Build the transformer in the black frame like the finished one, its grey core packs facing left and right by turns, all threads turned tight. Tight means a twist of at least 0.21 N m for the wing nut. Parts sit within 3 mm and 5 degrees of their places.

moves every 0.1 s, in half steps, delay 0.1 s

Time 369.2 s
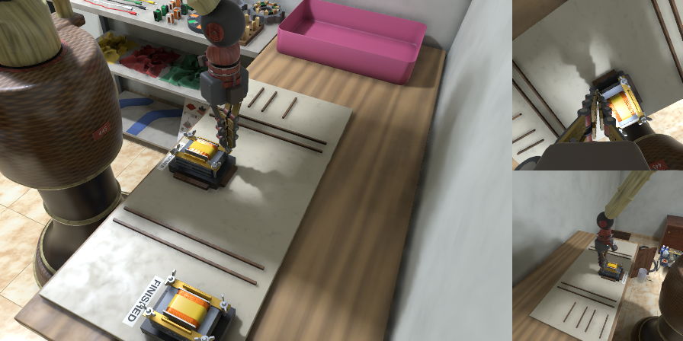C546 R484645419500600499415499447002e423493441

R503498501502598499500
R503498501502596499500
R502498499502592499500
R502498499502580499500
R499498498502564499500
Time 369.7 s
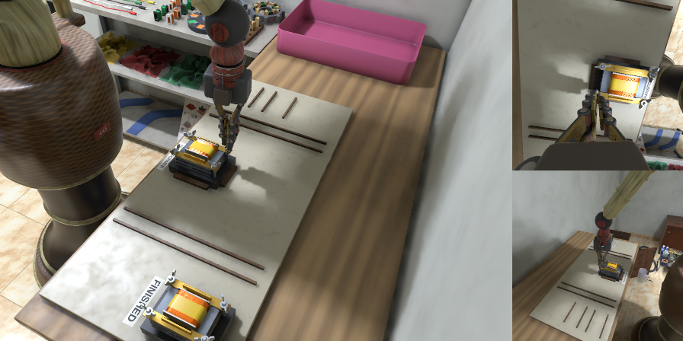C546 R486645419499600499405500530002e424493442

R499498498502546499500
R497498499502530499500
R497498499502516499500
hold
hold
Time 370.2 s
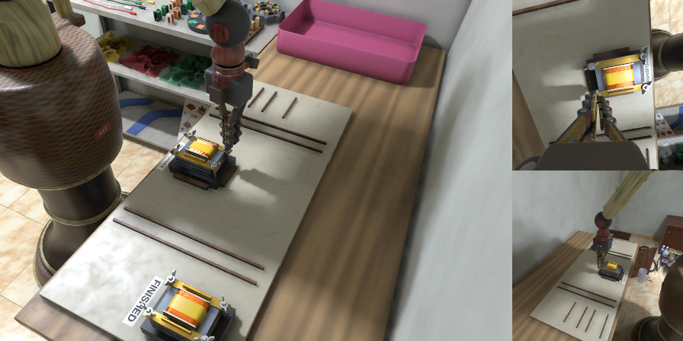C546 R486645419500600500417500556002e424494441

R496498501502504499510
R496498501500504500508
hold
hold
R496498501502504499500
hold
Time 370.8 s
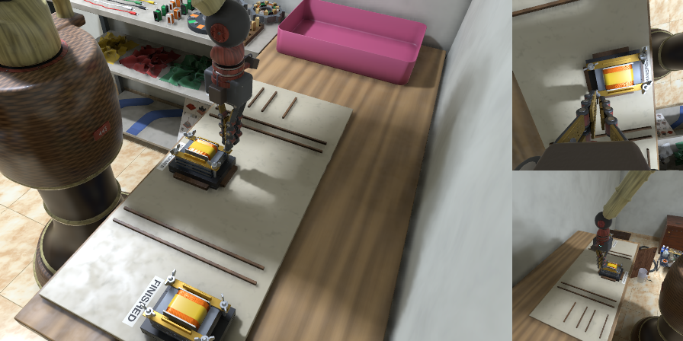C546 R486645419500600500417500556009e424494441

hold
hold
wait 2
R497488499500498500500
R497480499500494500510
R499482498500478500500
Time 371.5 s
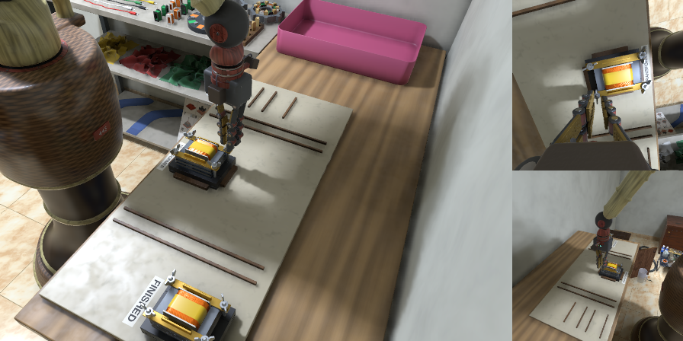C546 R486645419500600500418500557014e424493441

R498492497500460500500
R499496496500434500500
R499496496500414500500
R499496496500404500500
R498496497500400500500
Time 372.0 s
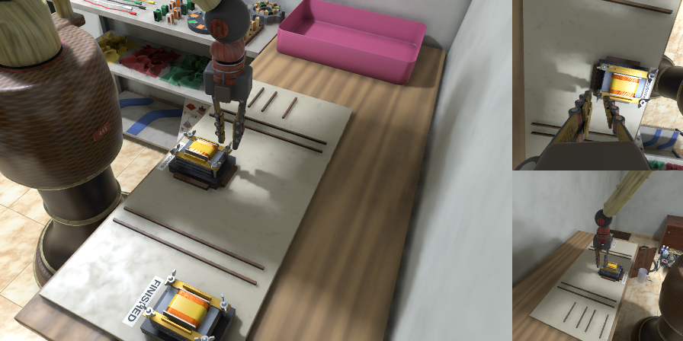C546 R486643419500600500401500513024e423492441

R498496497500398500500
R498496497500396500500
R498496497500398500500
R498496497499400498500
R499496498499410498500
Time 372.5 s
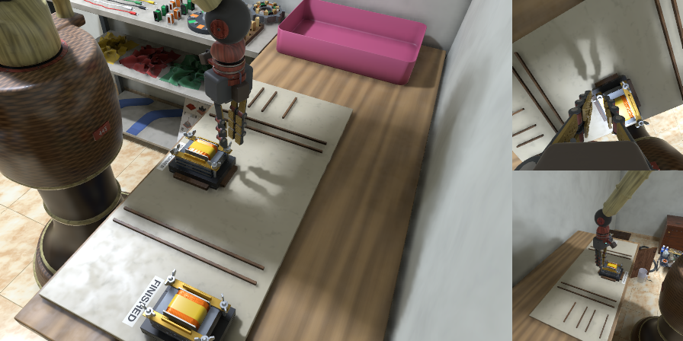C546 R486642418500600500432500427024e423493441

R499496498500424500500
R499498498498444501500
R498500497500464500500
R497506499500482500500
R497510499
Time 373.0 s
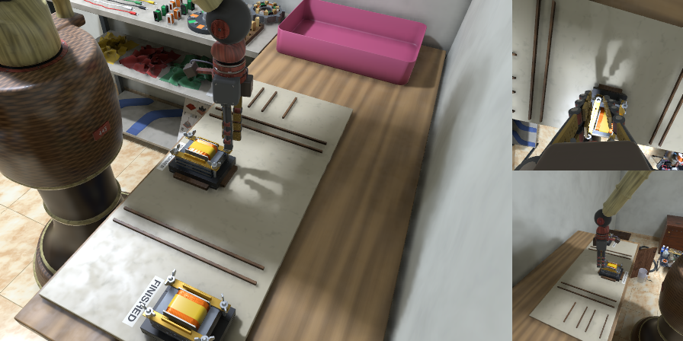C546 R487643418500600500487500401024e423493441

R497506499
hold
hold
hold
hold
R496498498500516500500
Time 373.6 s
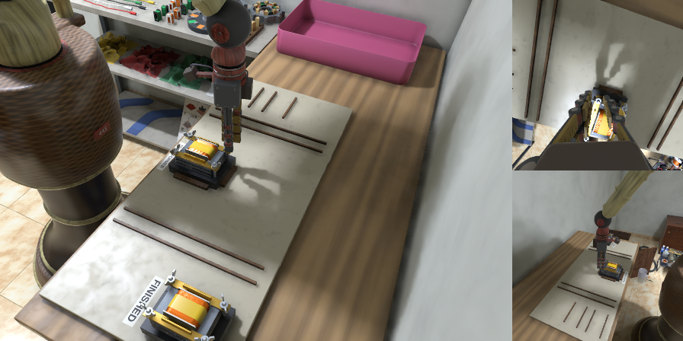C546 R487644418500600500489500401024e424494441

R498498497500534500500
R498498497500542500500
R496498498502542499500
R494498499502544499500
R494498499500542500500
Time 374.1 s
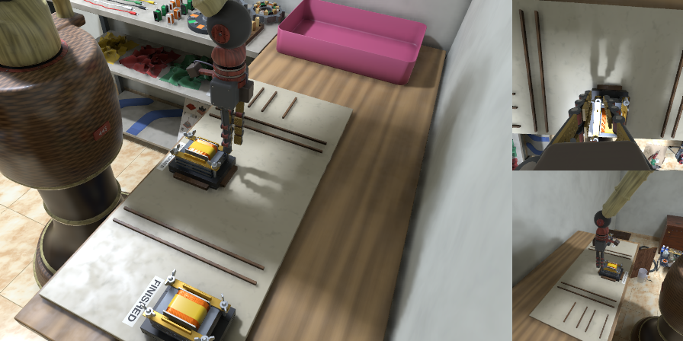C546 R487644417500600500463500407024e424494440

R494498499500528500500
hold
hold
R494498499500516500500
R494498499500526500500
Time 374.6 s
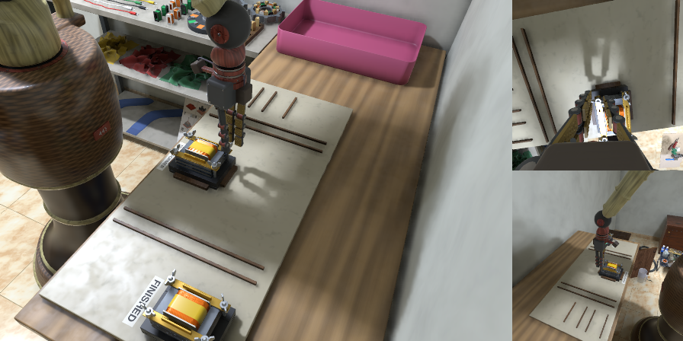C546 R487644417500600500447500415024e424494440

R494498499502522499500
hold
hold
R496498501501516502500
R494498499501526502500
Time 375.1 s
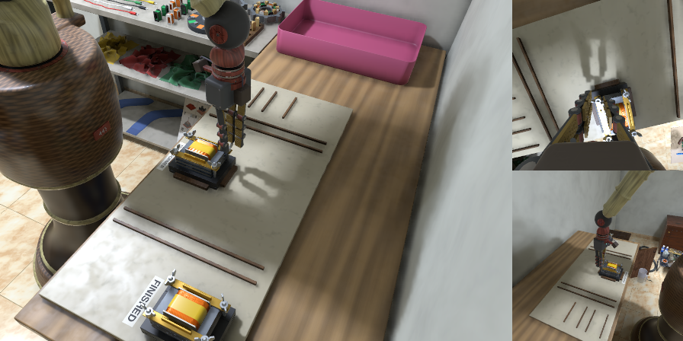C546 R486644417501600500439500421024e424494440

R494498499500522500500
hold
hold
R494498499500518500500
R494498499500528500500
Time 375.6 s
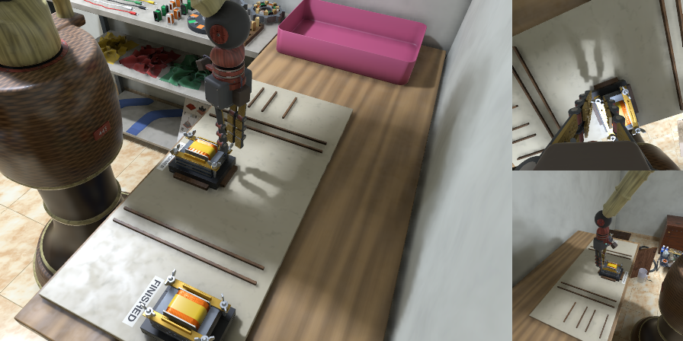C546 R486644416500600499431500428024e424494440

hold
R496498501503512501500
hold
R496498501500506500500
hold
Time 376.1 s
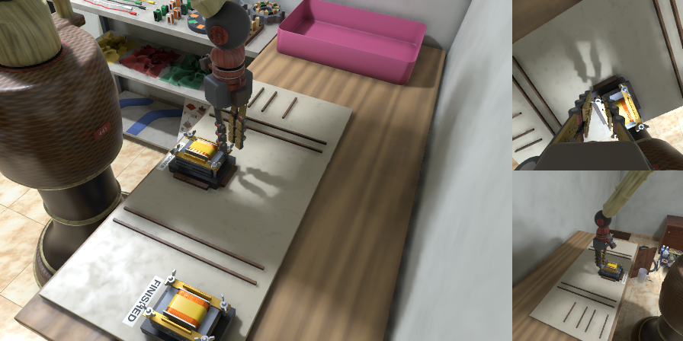C546 R486644416500600500424500435024e424494440

hold
R494498499502518499500
R494498499502528499500
R494498499500522500500
hold
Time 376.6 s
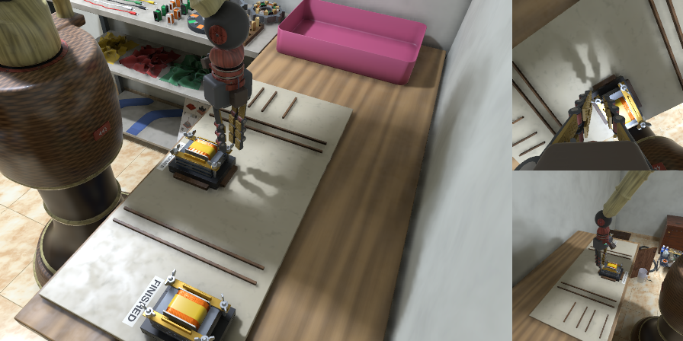C546 R486644416500600500419500441024e424494440

hold
R496498501501518502500
R494498499501528502500
R494498499502524499500
hold
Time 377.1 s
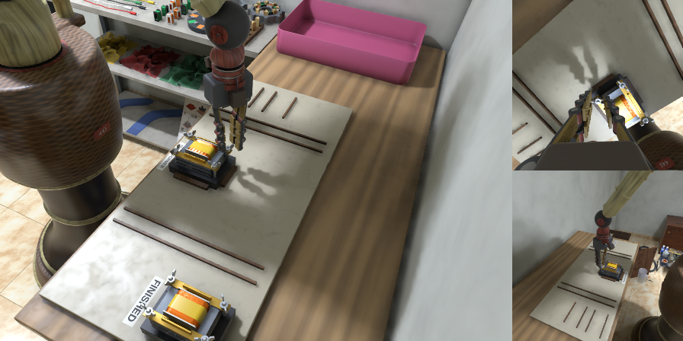C546 R486644416500600500414500449024e424494440

hold
R497498502500490500503
R497498502500476500500
R497498502500480500500
hold
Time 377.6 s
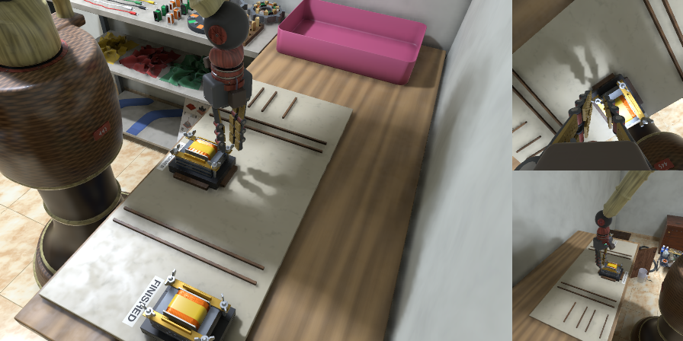C546 R486644416500600500417500444024e423494440

R497496499
hold
hold
hold
R499484498
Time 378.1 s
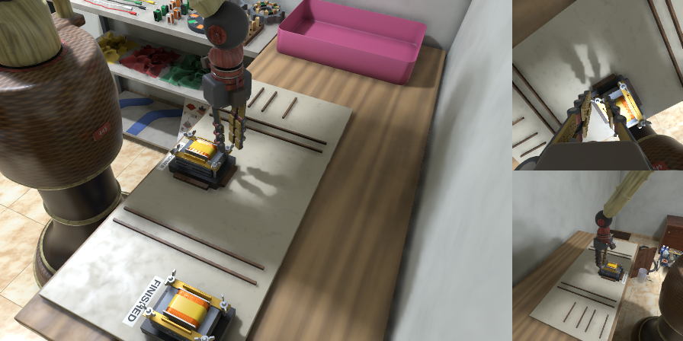C546 R486644416500600500419500441027e423494440

R497468499
R496446501
R489434502500500500533
R473434504
R452444508
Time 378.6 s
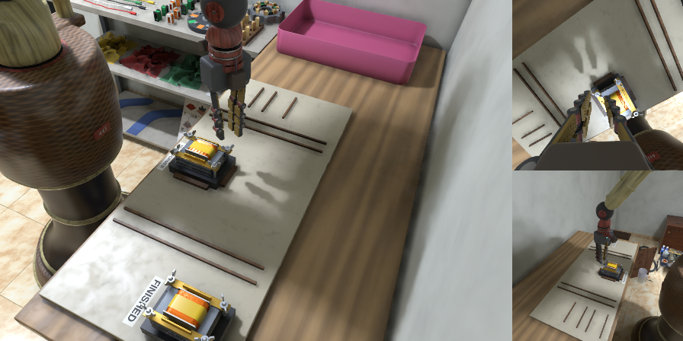C546 R485633417501600500419500441027e418488442

R436446512
R422446517
R413444518
R415446517
R425452514
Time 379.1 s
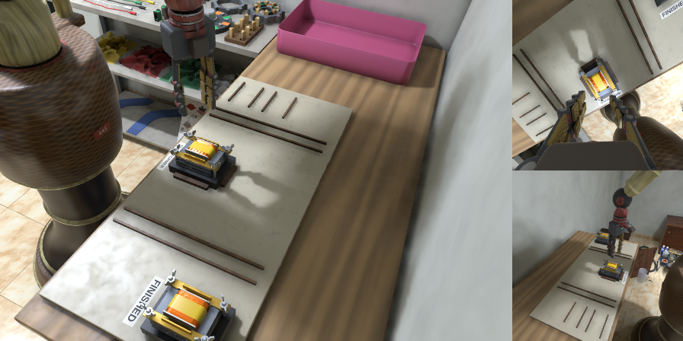C546 R466619421501600499419501441055e399476448

R440462511
R460472508
R476482504
R488492501
R494496499
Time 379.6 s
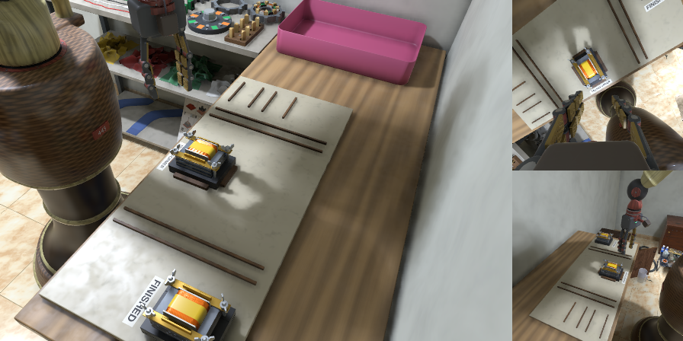C546 R454611424501600500419500441060e384471454

hold
hold
hold
hold
hold
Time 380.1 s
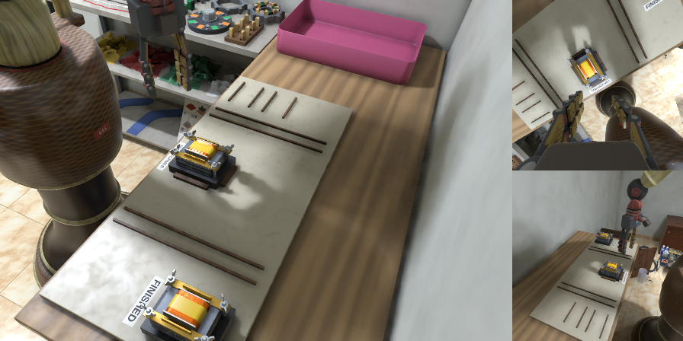C546 R454611424500600500419500441060e384470454

hold
hold
hold
hold
hold
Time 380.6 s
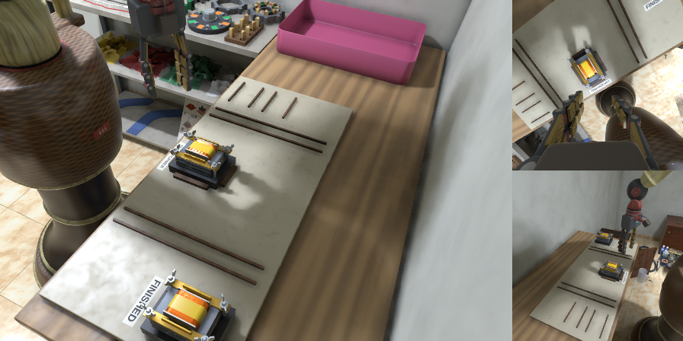C546 R454611424500600500419500441060e384470454

done
